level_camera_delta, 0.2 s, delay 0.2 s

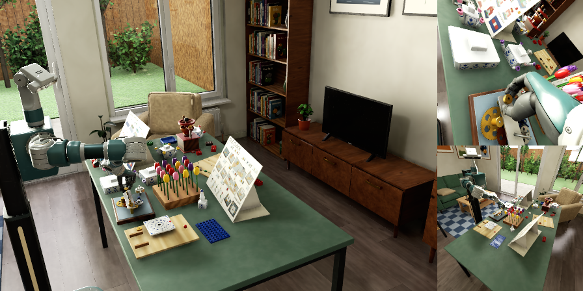R -510 943 1751, -2 100 -1, 37 1 93, 23, tips 16 27 124, 24 65 126, 6 65 125, -10 40 61, -21 40 54. Base. Camera 1787, -1 38 92, 100 4 0

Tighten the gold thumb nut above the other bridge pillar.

R501499501501516500479t500508499i499495500m500495500r499500504l501500505 B500500500
